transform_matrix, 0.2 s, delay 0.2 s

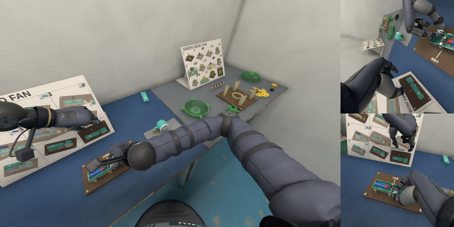R 302 211 54, -24 44 -87, 88 47 0, 0, tips 15 37 124, 16 56 126, 7 45 65, -10 42 58, -22 41 52. L 439 319 124, 43 16 -89, -35 94 0, 29, tips 15 -16 124, 15 -77 125, 6 -44 74, -10 -40 66, -22 -39 59. Base. Camera 131 -3 504, 70 -3 -72, -4 -100 0
right matrix: -0.409 0.881 -0.239 0.302 0.764 0.473 0.439 0.211 0.500 -0.003 -0.866 0.054; gripper: 0.000; thumb: 0.015 0.037 0.124; index: 0.016 0.056 0.126; middle: 0.007 0.045 0.065; ring: -0.010 0.042 0.058; little: -0.022 0.041 0.052
left matrix: -0.835 -0.350 0.425 0.439 -0.313 0.937 0.158 0.319 -0.454 -0.002 -0.891 0.124; gripper: 0.029; thumb: 0.015 -0.016 0.124; index: 0.015 -0.077 0.125; middle: 0.006 -0.044 0.074; ring: -0.010 -0.040 0.066; little: -0.022 -0.039 0.059
base: 0.000 0.000 0.000

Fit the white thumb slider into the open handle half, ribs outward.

right matrix: -0.408 0.881 -0.239 0.303 0.764 0.473 0.439 0.212 0.500 -0.003 -0.866 0.050; thumb: 0.015 0.044 0.122; index: 0.017 0.049 0.123; middle: 0.007 0.045 0.064; ring: -0.010 0.041 0.058; little: -0.021 0.041 0.053
left matrix: -0.835 -0.350 0.425 0.439 -0.313 0.937 0.157 0.319 -0.454 -0.002 -0.891 0.124; index: 0.015 -0.076 0.125; middle: 0.007 -0.044 0.074; little: -0.021 -0.039 0.059
